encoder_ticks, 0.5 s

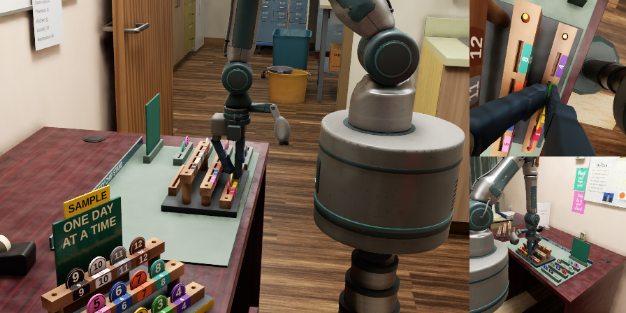R joints -16 36 138 0 6 -83, 367 98 58, -1 0 -100, -99 -16 1, 3. Torso joints 194. Base. Camera -34 1436 616, 27 -90 -35, -95 -30 3
1863,2458,3617,2047,2119,1105,3,194,0,0,2048

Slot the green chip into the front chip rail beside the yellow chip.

1863,2458,3621,2046,2116,1106,18,194,0,0,2048
